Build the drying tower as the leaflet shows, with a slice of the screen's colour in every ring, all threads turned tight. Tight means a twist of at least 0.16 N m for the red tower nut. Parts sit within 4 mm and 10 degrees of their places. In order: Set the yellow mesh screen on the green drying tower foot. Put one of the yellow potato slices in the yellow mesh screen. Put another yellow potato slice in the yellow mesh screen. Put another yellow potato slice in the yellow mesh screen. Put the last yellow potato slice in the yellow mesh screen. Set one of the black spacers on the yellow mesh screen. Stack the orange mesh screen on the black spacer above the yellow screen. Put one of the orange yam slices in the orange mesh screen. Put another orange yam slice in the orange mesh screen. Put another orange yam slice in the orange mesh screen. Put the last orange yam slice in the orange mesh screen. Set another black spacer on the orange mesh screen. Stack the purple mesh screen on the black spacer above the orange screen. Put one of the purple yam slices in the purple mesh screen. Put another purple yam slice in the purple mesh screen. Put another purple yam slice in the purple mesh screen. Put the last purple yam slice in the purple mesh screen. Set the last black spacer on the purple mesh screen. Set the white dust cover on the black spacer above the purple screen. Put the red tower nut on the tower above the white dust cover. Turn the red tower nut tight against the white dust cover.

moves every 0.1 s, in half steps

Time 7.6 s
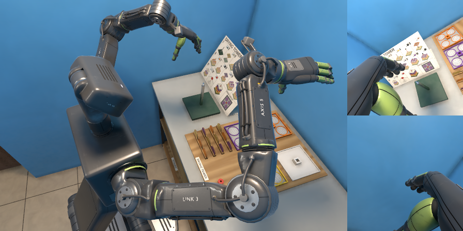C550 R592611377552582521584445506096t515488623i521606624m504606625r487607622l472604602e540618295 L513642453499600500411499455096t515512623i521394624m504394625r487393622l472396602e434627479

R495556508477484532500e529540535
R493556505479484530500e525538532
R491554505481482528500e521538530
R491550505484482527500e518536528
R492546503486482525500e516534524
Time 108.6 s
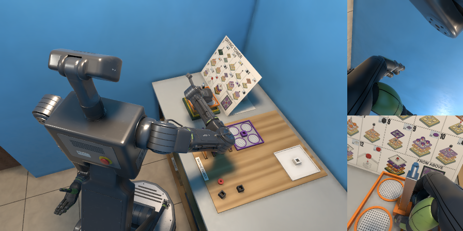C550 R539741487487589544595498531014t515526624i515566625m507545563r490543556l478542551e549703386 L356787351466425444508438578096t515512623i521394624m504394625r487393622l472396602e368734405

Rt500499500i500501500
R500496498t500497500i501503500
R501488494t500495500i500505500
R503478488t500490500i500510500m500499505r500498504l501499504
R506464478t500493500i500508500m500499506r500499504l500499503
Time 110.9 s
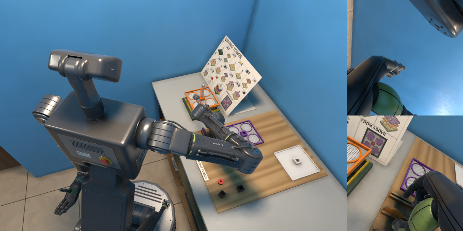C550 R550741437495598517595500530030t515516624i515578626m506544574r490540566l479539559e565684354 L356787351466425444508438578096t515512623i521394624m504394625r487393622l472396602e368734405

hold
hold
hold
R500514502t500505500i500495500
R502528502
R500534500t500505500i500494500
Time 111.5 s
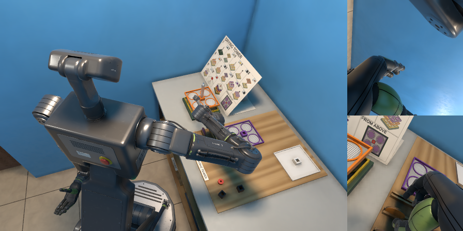C550 R550745438495598517595500530025t515519624i515574626m506544574r490540566l479539559e564685354 L356787351466425444508438578096t515512623i521394624m504394625r487393622l472396602e368734405

R500528500t500504500i500494500
R500518500t500504500i500494500
R498508500t500504500i500494500
R498502500t500504500i500494500
Rt500504500i500494500
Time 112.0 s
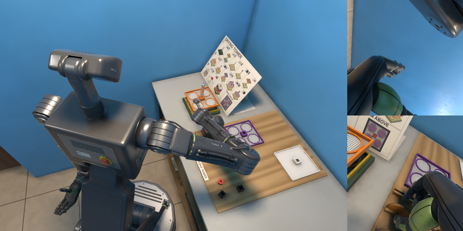C550 R550749438495598517595500530015t515525624i515565626m506544574r490540566l479539559e563687354 L356786351466425444508438578096t515512623i521394624m504394625r487393622l472396602e368734405

Rt500504500i500494500
Rt500504500i501494500
Rt500505500i501494500
Rt500505500i501494500
Rt499505500i500494500
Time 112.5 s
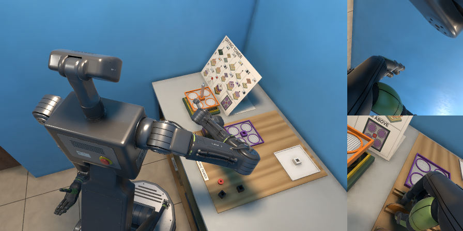C550 R550749438495598517595500530003t515532624i516556626m506544574r490540566l479539559e563687354 L356786351466425444508438578096t515512623i521394624m504394625r487393622l472396602e368734405

Rt499505500i500494499
Rt500505500
Rt500505500
Rt501503499i501496499
Rt501507497i502491497m500500498r500500498l500500498
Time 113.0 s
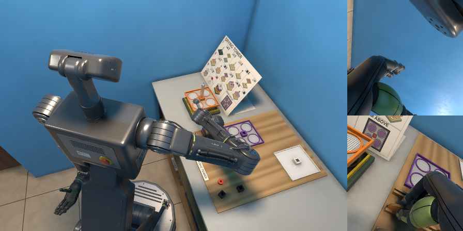C550 R550749438495598517595500530000t515537625i516552626m506544574r490540566l479539559e563687354 L356786351466425444508438578096t515512623i521394624m504394625r487393622l472396602e368734405

R498494500t501510496i502486495m500500497r500500497
R498490500i502488495m500500497l501500497
R498478500t501511497m500500497r500500497
R498466500t501511496m500500497r500500497l501501498
R498454502m500500497l500500498
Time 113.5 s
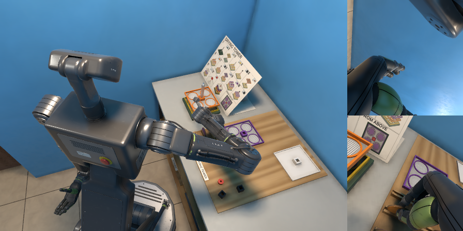C550 R550745437495598517595500530000t515537624i518550625m506544569r491540561l479540556e564686354 L356786351466425444508438578096t515512623i521394624m504394625r487393622l472396602e368734405

R500452502m500500497r500500497l500500498
R498470500
R498488500i501489496m500500497r499501497l500501498
hold
Rt502510497m500500497l500501498
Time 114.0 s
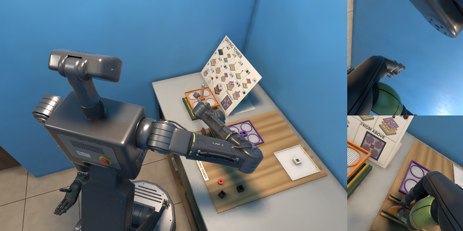C550 R550739438495598517595500530000t514537624i517550625m506544565r490541558l478541553e565683354 L356787351466425444508438578096t515512623i521394624m504394625r487393622l472396602e368734405

R498496502500500502500
R495484516497500506500m500501498r500501499l500501499
R493470532493498511500
R488468547488496521500
R487474557485494529500t503511497r500501499e493514558
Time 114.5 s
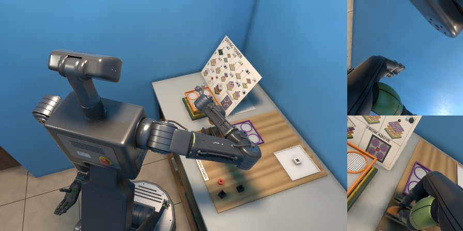C550 R549734443486598512594510531000t514537624i517550625m506545562r490542556l478542551e564685360 L356787351466425444508438578096t515512623i521394624m504394625r487393622l472396602e368734405

R484482563483494531500e490516567
R484484563481494530500
R482488563481494532500
R480488564481496532500
R478492564481498530500
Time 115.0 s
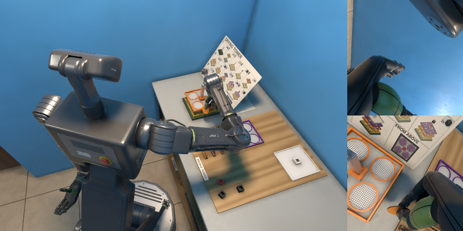C550 R543730460457590494585543532000t514537624i517550625m506545562r490543556l478542551e560690381 L356786351466425444508438578096t515512623i521394624m504394625r487393622l472396602e368734405

R478496564481500528500
R476500564481502528500
R477504560482502526500
R478510542488502519500
R484512525495500510500
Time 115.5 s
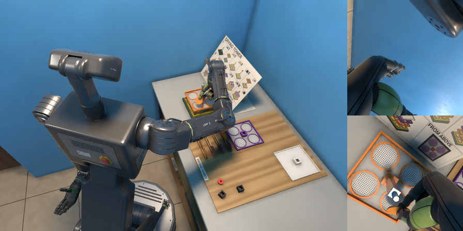C550 R536731475436574480570567522000t514537624i517550625m506545562r490543556l478542551e549689403 L356786351466425444508438578096t515512623i521394624m504394625r487393622l472396602e368734405

R491508509
hold
R500500498500502498500
hold
R500500498
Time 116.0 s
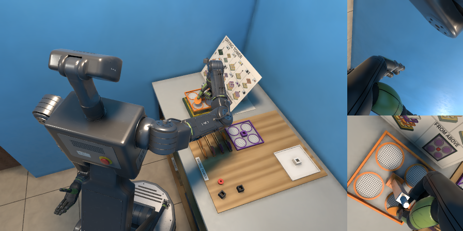C550 R535732477435573480570568522000t514537624i517550625m506545562r490543556l478542551e547689404 L356786351466425444508438578096t515512623i521394624m504394625r487393622l472396602e368734405

R497512494
R495524491
R495526491
R497520494t504511496i502490496
R498510498
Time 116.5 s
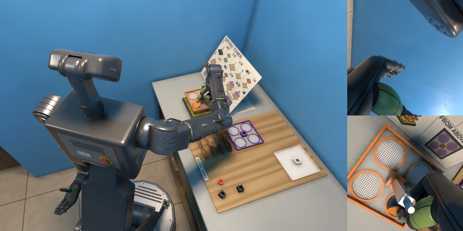C550 R534738476435573480570568522000t515537624i517550625m506545562r490543556l478542551e547692403 L356787351466425444508438578096t515512623i521394624m504394625r487393622l472396602e368734405

R498502498
hold
hold
hold
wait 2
R498496496
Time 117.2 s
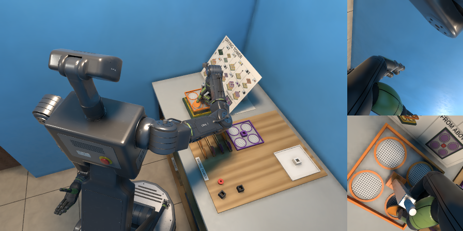C550 R534738475435573480570568522000t515538624i518550625m506545562r490543556l478542551e547692403 L356786351466425444508438578096t515512623i521394624m504394625r487393622l472396602e368734405

hold
hold
R500498498
hold
Rt501505499i500494498
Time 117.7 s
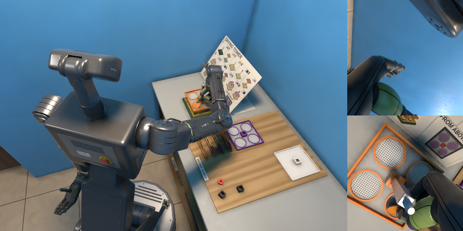C550 R534738475435573480570568522000t515538624i518550625m506545562r490543556l478542551e547692402 L356786351466425444508438578096t515512623i521394624m504394625r487393622l472396602e368734405

R496496498t499500500i500499500
Rt500498500i500502500
Rt500496500i500504500
Rt501491500i499515500m500499503r500499502l500499501
Rt501490500i498519499m500499507r500497503l500500503
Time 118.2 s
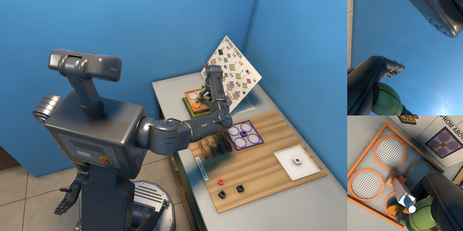C550 R534738475435573480570568522006t515530624i517558626m506544564r490542557l478541552e547692402 L356786351466425444508438578096t515512623i521394624m504394625r487393622l472396602e368734405

R506494501t500495500i498512498m500499508r500498506l500499504
R520486506t500501500i499503499m500500506r500499504
R538478499500500498500i499498501m500500505r500500503l501498504
R552474483501500494500m500500502r500500502
R556480457503502484500m500500502r500500502l501499503
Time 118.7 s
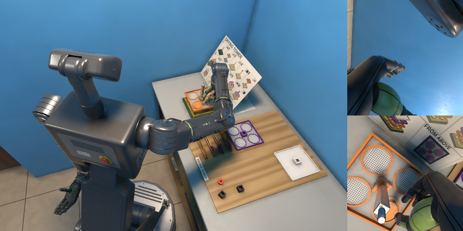C550 R543734474437575480572566522010t515529624i515565626m506543573r490540563l479539558e549690402 L356787351466425444508438578096t515512623i521394624m504394625r487393622l472396602e368734405

R552492430506502472500r500500502
R546502416507504464500r500500502l500500502e551496404
R540504413507502463500r500500502l500500501
R534504415507500463500
R530506416505498462500m500500501
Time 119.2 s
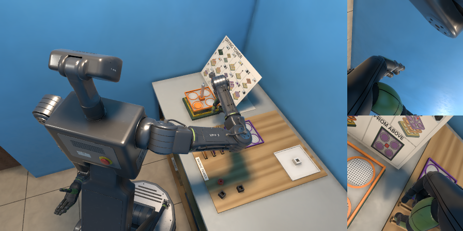C550 R556736452466593487590536524010t515529624i515565626m506543574r490540566l479539560e561688378 L356786351466425444508438578096t515512623i521394624m504394625r487393622l472396602e368734405

R527506420505496462500
R525506422505494464500
R523508424505494464500
R521512426505496466500
R516514437504496474500
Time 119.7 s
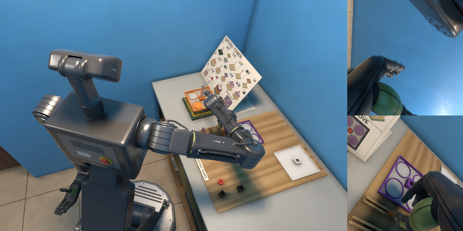C550 R564738433496600491596506529010t515529624i515565626m506543574r490540566l479539560e566680357 L356786351466425444508438578096t515512623i521394624m504394625r487393622l472396602e368734405

R508518459501498486500
R504514478
R501506492
hold
hold
hold
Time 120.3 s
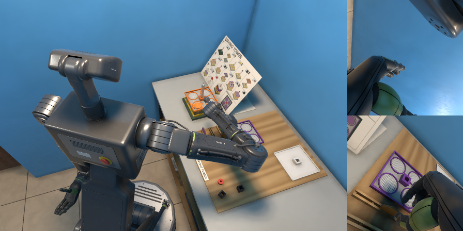C550 R566741427502600492596500530010t515529624i515565626m506543574r490540566l479539560e566677352 L356786351466425444508438578096t515512623i521394624m504394625r487393622l472396602e368734405

hold
R498498502500500498500
R500500504
hold
R498498502
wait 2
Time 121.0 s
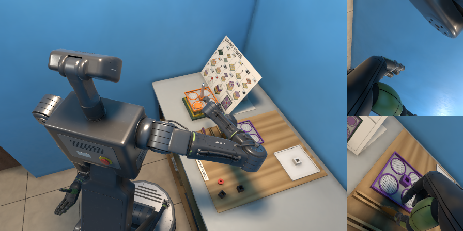C550 R566742427503600492596500530010t515529624i515565626m506543574r490540566l479539560e566678353 L356786351466425444508438578096t515512623i521394624m504394625r487393622l472396602e368734405

R498512500t500504500i501494500
R498528500
R498532502t500504500i501493499
R500526502t500504500i501493500
R498518500t499504500
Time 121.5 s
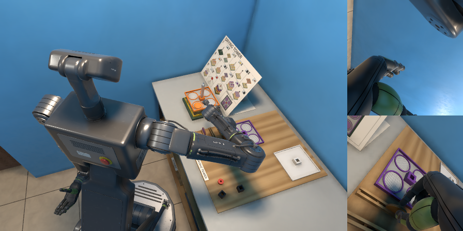C550 R566748427503600492596500529001t515534624i516557626m506543574r490540566l479539560e566681353 L356786351466425444508438578096t515512623i521394624m504394625r487393622l472396602e368734405

R498508500500498500500t499504500i500495500
Rt500504500i500496499
R500498500500500500500t500504500
R498494500t501503499i501495499
R498490500t501507497i502491497m500500498r500501498l500500498
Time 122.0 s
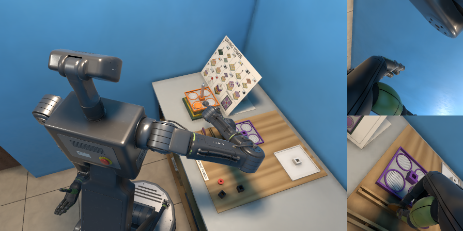C550 R566749427503600492595500530000t515537625i516553626m506543574r490540566l479539560e566681353 L356786351466425444508438578096t515512623i521394624m504394625r487393622l472396602e368734405

R498478500t501511496i502486495m500500497r500500497l501500497
R498464500i502488495m500500497r500500497
R498454500m500500497r500500497l501501497
R498454500i502489496m500500497r500500497
R498468502m500500497r500500497l500500498
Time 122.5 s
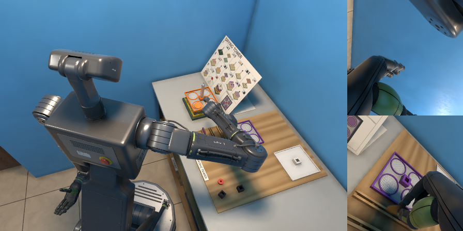C550 R566740427503600492595500530000t515538624i517551625m506543570r490540561l479540555e566677352 L356786351466425444508438578096t515512623i521394624m504394625r487393622l472396602e368734405

Rm500500497r500500497l500500498
hold
Rm500500497r500501498l500501498
R500496502
R504486518500500502500t502511497m500500497r500501498l500501498
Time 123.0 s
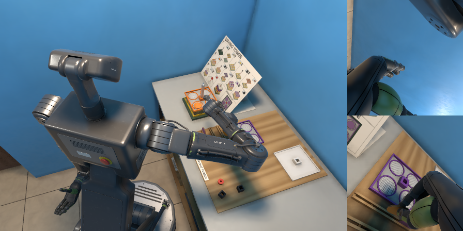C550 R566738428502600492595500530000t514538624i517551626m506543565r490541558l479541552e567677352 L356786351466425444508438578096t515512623i521394624m504394625r487393622l472396602e368734405

R509474539499498508500
R512468567496494518500
R512468591496492526500m500501499r499502499l500501500e494522568
R507470603495490530500
R499474604495490530500
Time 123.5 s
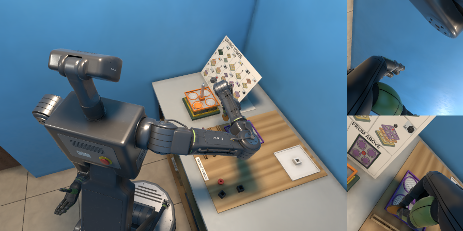C550 R568731449482598488591521536000t514538624i517551626m506544563r490543556l478542551e565682367 L356786351466425444508438578096t515512623i521394624m504394625r487393622l472396602e369734405

R489480603493488532500
R481484601491486531500
R472490594489486529500
R466496587489486529500
R461500577490488525500
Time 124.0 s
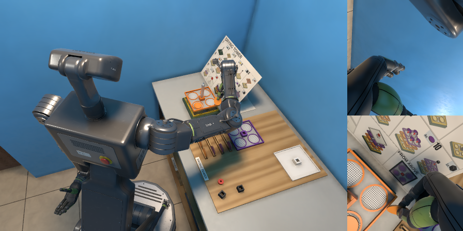C550 R560728475457587475575550543000t514538624i517551626m506544563r490543556l478542551e555684397 L356786351466425444508438578096t515512623i521394624m504394625r487393622l472396602e369734405

R460506565490490521500
R466512541495494512500
R476514520498498504500
R488508505
Rt503511496m500501500
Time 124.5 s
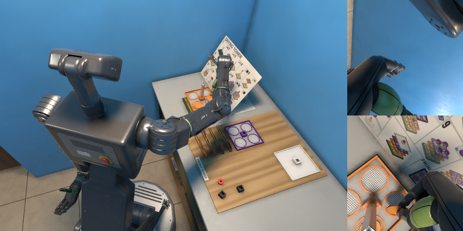C550 R553730483452582469569558544000t514538624i517551626m506544563r490543556l478542551e545681411 L356787351466425444508438578096t515512623i521394624m504394625r487393622l472396602e369734405

hold
hold
hold
R500498498
R498506496
R495518491
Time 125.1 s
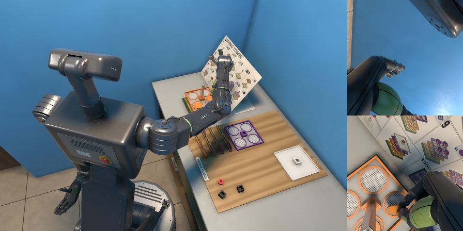C550 R553731483452582469569557544000t515538624i517551626m506545563r490543556l478542551e545682411 L356786351466425444508438578096t515512623i521394624m504394625r487393622l472396602e369734405

R493526489
R493524491
R494516495
hold
hold
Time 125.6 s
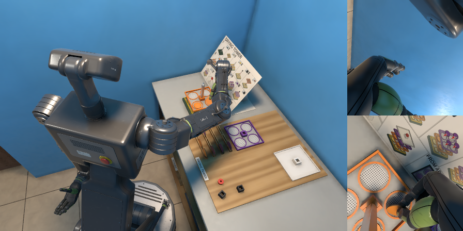C550 R552737481452582469569557544000t515539624i517551626m506545563r490543556l478542551e545685409 L356786351466425444508438578096t515512623i521394624m504394625r487393622l472396602e369734405

R498498498
hold
Rt502505498i501494498
R498496498t500499500i500499500
Rt500498500i500502500
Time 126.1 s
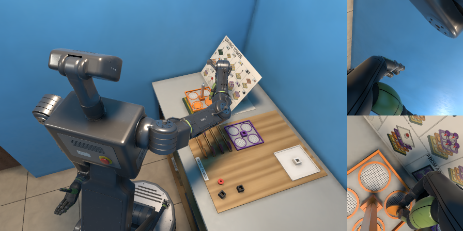C550 R552737481452582469569557544000t515537624i517552626m506545563r490543556l478542551e546685409 L356786351466425444508438578096t515512623i521394624m504394625r487393622l472396602e369734405

Rt500497500i499504500
Rt500490500i498513500m500499503r500499502l500499501
Rt500490500i498513499m500497504r501497503l501498505
R504494502t500495500i499509499m500499504r500498506l500499503
R517486510m500498505r500499504l501498503
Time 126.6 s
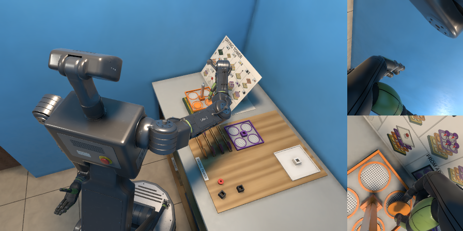C550 R552736481452582469569557544012t515527624i515565625m506543567r490540560l478540555e545685409 L356787351466425444508438578096t515512623i521394624m504394625r487393622l472396602e369734405

R521476508502498500500m500500506l501498503
R513466491504496498500t500501500i500499500r500500502
R500470476506488497500m500501504r500500502l500500502
R485484465507476495500r500500502l500500502e534510453
R477496462509466495500r500500502
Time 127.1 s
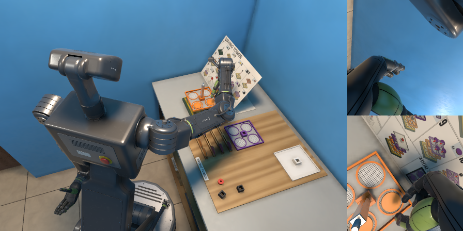C550 R554731479457584468566554553010t515529624i515565625m507543574r490540564l479539558e550684405 L356786351466425444508438578096t515512623i521394624m504394625r487393622l472396602e369734405

R477500466508462497500r500500502
R480500472508464499500
R480500474508464499500r500500501l500501501
R480500472508464497500
R483500470508464499500
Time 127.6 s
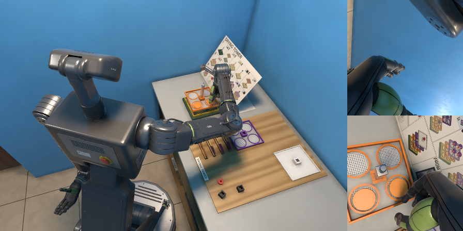C550 R550731471472588463545547576010t515529624i515565625m507543574r490540566l478539560e555687394 L356786351466425444508438578096t515512623i521394624m504394625r487393622l472396602e368734405

R483500470510464499500
R483500470510464499500
R483500470510464501500
R483500470508464501500
R485500471508464501500
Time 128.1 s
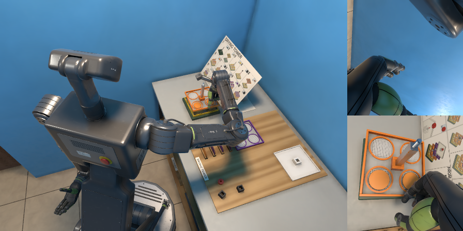C550 R546732463485592464516539591010t515529624i515565625m507543574r490540566l478539560e559688383 L356786351466425444508438578096t515512623i521394624m504394625r487393622l472396602e368734405

R485502471510464501500
R485502471510464503500
R485500471508464503500
R484500473508464503500
R485502471508462503500
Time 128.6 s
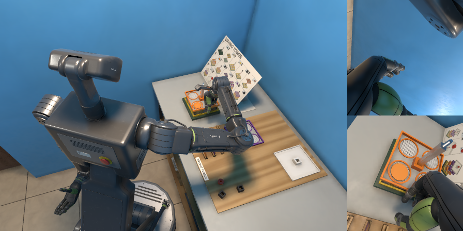C550 R543733455496595468484531594010t515529624i515565625m507543574r490540566l478539560e562687374 L356786351466425444508438578096t515512623i521394624m504394625r487393622l472396602e368734405

R487502471508462505500
R487502471506464505500
R486502473506464505500
R488500473506464505500
R488500473506464505500
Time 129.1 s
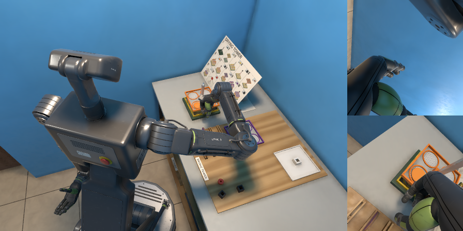C550 R540734448502597474452524584010t515529624i515565625m507543574r490540566l478539560e564686367 L356786351466425444508438578096t515512623i521394624m504394625r487393622l472396602e368734405

R489502471506464505500
R489502471504462504500
R488502473503462506500
R490502473503464506500
R490502473501464506500
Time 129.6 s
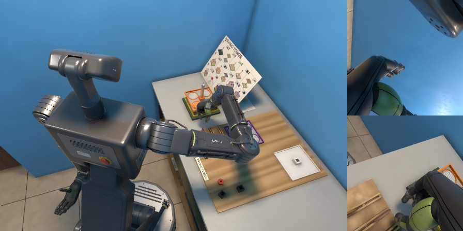C550 R537735441506598480425517564010t515529624i515565625m507543574r490540566l478539560e564685363 L356786351466425444508438578096t515512623i521394624m504394625r487393622l472396602e368734405

R490502473501462506500
R490502473501462506500
R490502473499464506500
R490502473499464506500
R490504473499464508500
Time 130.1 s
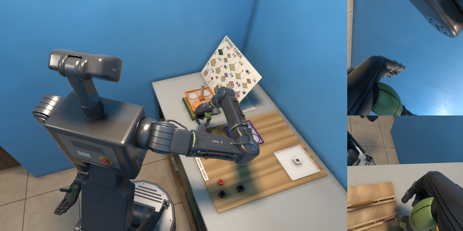C550 R535736434507598484407512534010t515529624i515565625m507543574r490540566l478539560e564685363 L356786351466425444508438578096t515512623i521394624m504394625r487393622l472396602e368734405

R492504475499464508500e499498506
R492502475497462506500
R494502473497462506500
R492504473497464508500
R492504473497464508500
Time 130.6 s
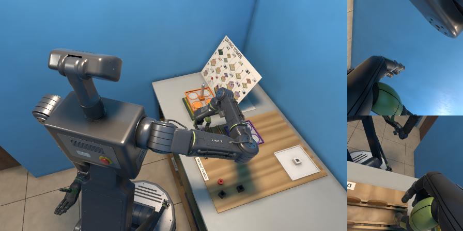C550 R533738427505599485400505500010t515529624i515565625m507543574r490540566l478539560e564686365 L356786351466425444508438578096t515512623i521394624m504394625r487393622l472396602e369734404

R493506471495464506500
R493506467495464506500
R493510465495470506500
R495516467498480504500
R496514478498490500500
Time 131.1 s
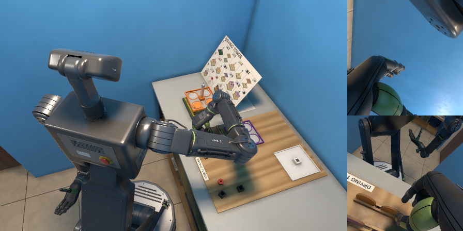C550 R532740419505598483404500472010t515529624i515565625m507543574r490540566l478539560e563687364 L356786351466425444508438578096t515512623i521394624m504394625r487393622l472396602e369734405

hold
R498498500500500500500
hold
hold
R498514500500498500500t500504500i500497500
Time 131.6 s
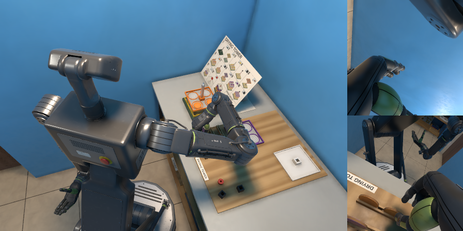C550 R532741417505598483405500470010t515529624i515565625m507543574r490540566l478539560e563687364 L356786351466425444508438578096t515512623i521394624m504394625r487393622l472396602e369734405

R498528500500496500500
R498532500t500504500
R498528500t500504500i500497500
R498518498t500504500
R498508500t500504500i500497500
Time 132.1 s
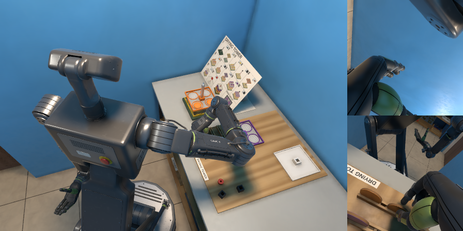C550 R532749417505598483405500468001t515535624i516560625m507543574r490540566l478539560e562690365 L356786351466425444508438578096t515512623i521394624m504394625r487393622l472396602e369734405

Rt500504500i500497500
Rt500504500i500497500
Rt500504500i500497500
Rt500499500i500497500
R498494500i500496501
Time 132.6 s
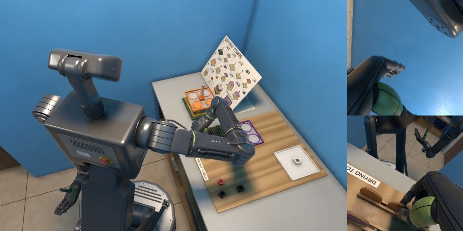C550 R532749417505598483405500468000t515538624i516556625m507543574r490540566l478539560e562691365 L356786351466425444508438578096t515512623i521394624m504394625r487393622l472396602e369734405

R498488500
R498476500t500501500i501495500
R498466500t500507499i501493498m500500499l501500499
R498456500t501512497i502490496m500500497r500500497l501500497
R500454498t501514495i502489495
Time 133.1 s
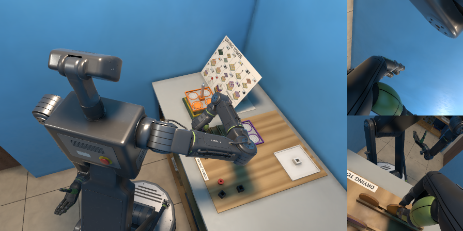C550 R532741417505598484405500468000t515539625i517553626m507543572r490540564l479539558e563688364 L356786351466425444508438578096t515512623i521394624m504394625r487393622l472396602e369734405

R498468498i502489495m500500497r500500497l501500497
R498488500i502488495m500500497r500500497l501500498
Rt502511497m500500497r500500497l500500498
Rm500500497r500500497l500500498
R498496502
